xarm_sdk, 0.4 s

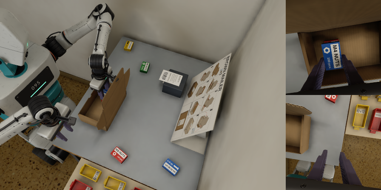R 406 -107 163, -1 5 -100, 12 -99 -5, 34. L 387 182 65, 0 1 -100, 10 -99 -1, 44. Base. Camera 823 -247 1010, -24 47 -85, 87 49 3
right.set_servo_cartesian([405.8, -107.1, 162.5, -176.9, 0.0, 6.7])
right.set_gripper_position(224)
left.set_servo_cartesian([386.8, 181.5, 64.9, -179.6, 0.2, 5.9])
left.set_gripper_position(295)
base.move(0.0, 0.0, 0.0)

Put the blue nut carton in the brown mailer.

right.set_servo_cartesian([405.8, -107.3, 162.5, -176.9, 0.0, 6.7])
left.set_servo_cartesian([388.2, 181.3, 39.0, -179.7, 0.2, 6.0])
left.set_gripper_position(388)
base.move(-0.1, 0.0, 0.0)
